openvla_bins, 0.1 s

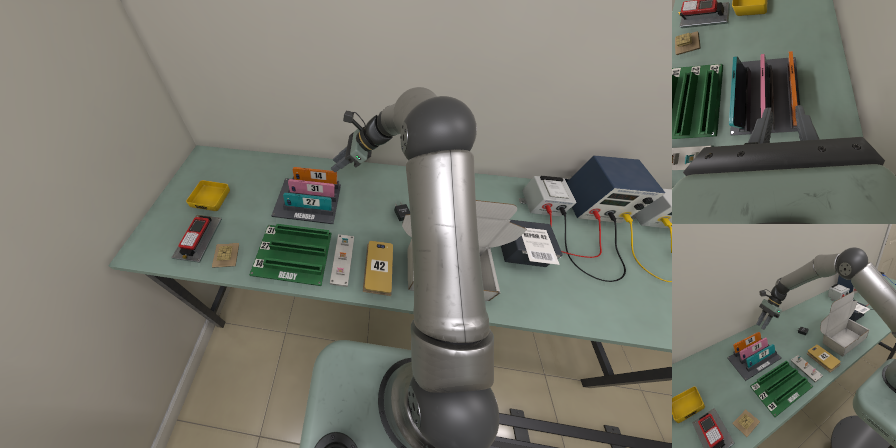R 2 -196 848, -66 36 66, 14 -80 58, 33. Camera 709, 0 -59 -81

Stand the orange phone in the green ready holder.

126 127 131 128 128 128 76
